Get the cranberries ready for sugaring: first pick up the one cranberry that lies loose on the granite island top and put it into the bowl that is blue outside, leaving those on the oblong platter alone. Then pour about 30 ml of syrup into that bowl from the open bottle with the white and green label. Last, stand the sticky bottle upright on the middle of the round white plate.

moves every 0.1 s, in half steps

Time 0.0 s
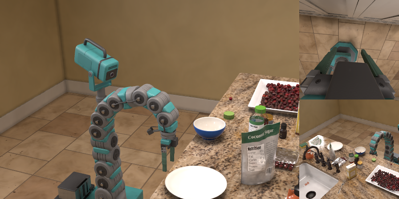C524 R510765670500600500460500408080e457695697

hold
R500496500
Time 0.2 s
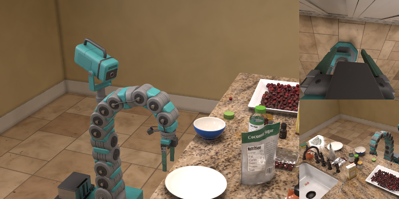C524 R510765670500600500460500408080e457694697

R500484500e500484500
R498468499e500466500
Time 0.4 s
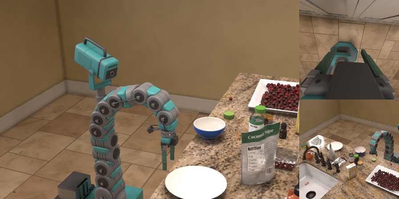C524 R510762670500600500460500408080e457693697

R499454498e500456500
R501446498e502454501
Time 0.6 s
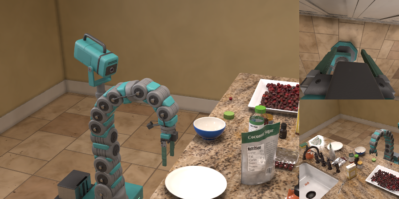C524 R510756670500600500460500408080e457688697

R500450500e500456500
R498456499e500458500
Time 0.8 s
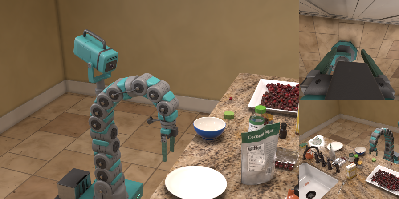C524 R510751670500600500460500408080e457683697

R498460499e500460500
R500460500e500460500
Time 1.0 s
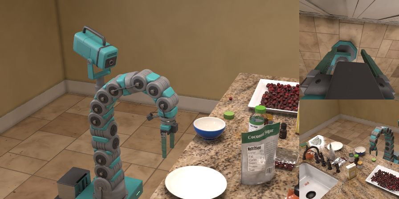C524 R510747670500600500460500408080e457679697

R500460500e500460500
R499468498e498462499
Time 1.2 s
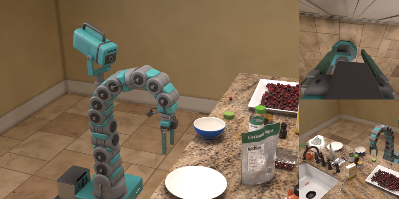C524 R510742670500600500460500408080e457674697

R499482498e498474499
hold
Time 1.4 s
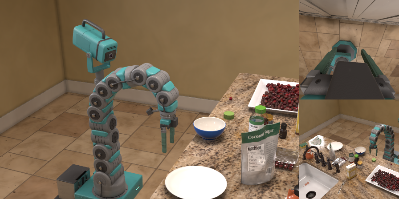C524 R510741670500600500460500408080e457671697

hold
hold
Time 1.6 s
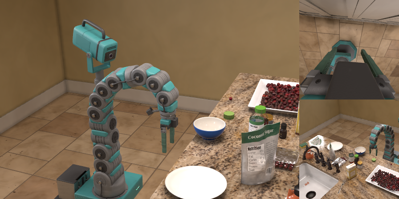C524 R510741670500600500460500408080e457671697

hold
R502486499498500493500
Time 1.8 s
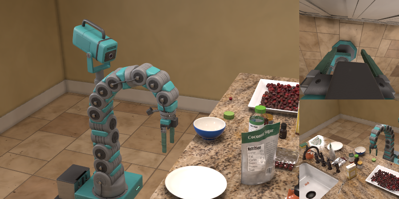C524 R510741670501600500460500408080e457671697

R507468498493500486492
R512448495489502478500
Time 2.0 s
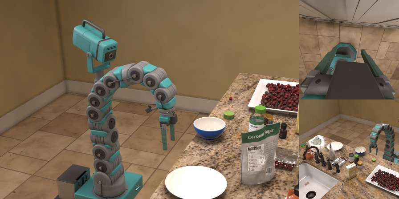C524 R512736669507600497460500408080e454670699

R515434492487502472486
R517426490486502467500
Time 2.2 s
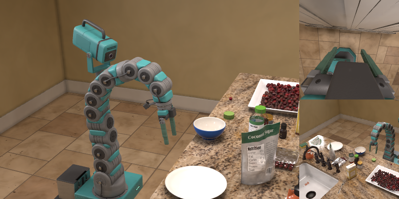C524 R513729668518598491460500409074e449669701

R520422489485502465481
R522420489485502465500
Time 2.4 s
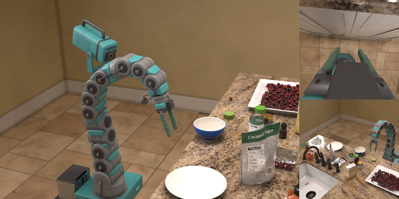C524 R516720667531594486459500409060e443668704

R519420491485502465493
R523418492483502464500
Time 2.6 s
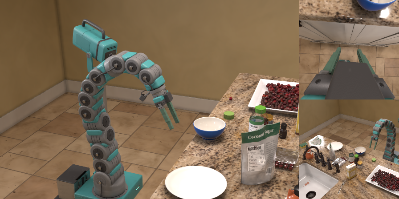C524 R518711666543588480458500409054e438667706

R527420499484500467495
R544430522486500469500
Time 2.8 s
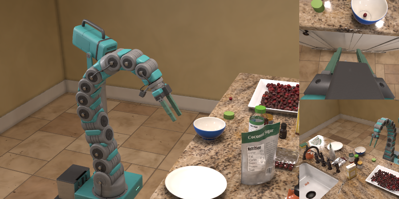C524 R522702667553581475458500409049e434667709

R559444549488502474496
R571466569492502483500
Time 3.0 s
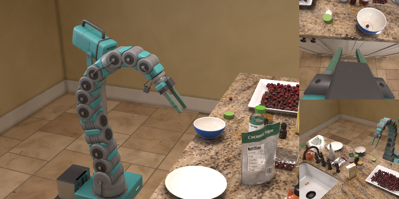C524 R529697674560575471457499410045e435667715

R572486579498500493500
R573496582499498496500
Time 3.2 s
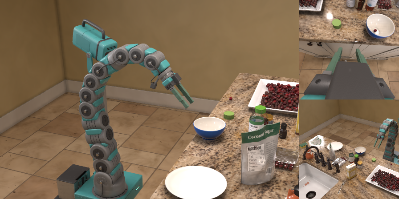C524 R537696683561574470457499410045e440666721

R573498582501498496496
R571500581501500498500e554502531
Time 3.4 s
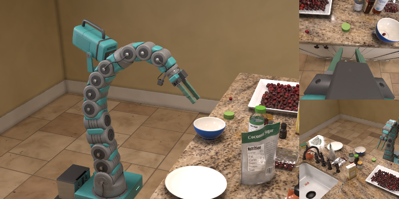C524 R545695692561573470457500410041e446667726

R571500581501500498500
R571498583
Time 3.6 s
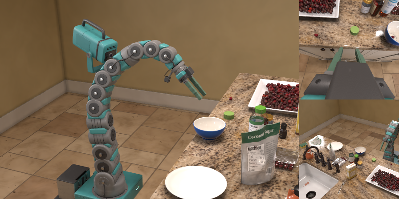C524 R552695702562572470456500410041e452667730

R571498583501498498495
R571500583501498498500
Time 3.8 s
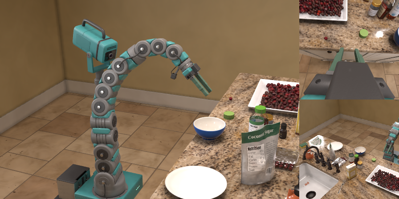C524 R560694711562572470457499410036e459668734

R571498581501498496500
R568498576
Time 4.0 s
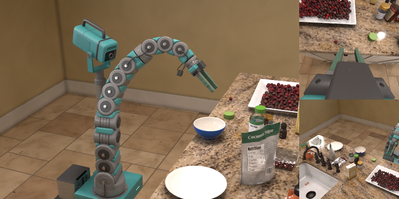C524 R568694721563571470457500410036e467670738

R560500570501500498500
R546500552
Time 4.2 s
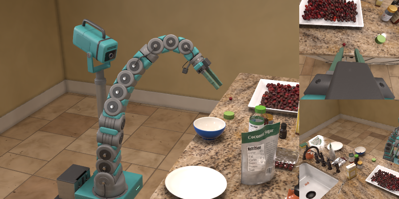C524 R574694728563571469457500410036e475672741

R530500533
R513500514
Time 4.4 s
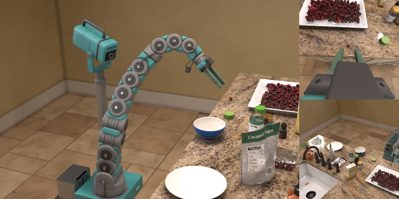C524 R577694731563571469457500410036e480674742

R501496502501498498500
R499498498
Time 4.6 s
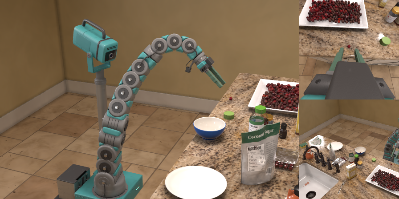C524 R577694731564571470457500410036e481674742

hold
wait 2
R497496497
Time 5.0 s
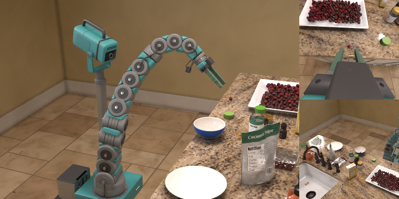C524 R577694731564571470457500410036e480674742

hold
hold
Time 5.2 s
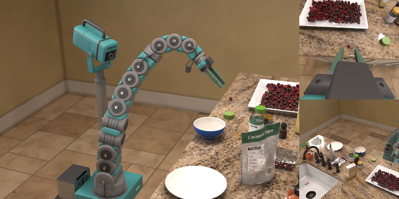C524 R577694731564571470457500410036e480674742

hold
R505510495500500500497
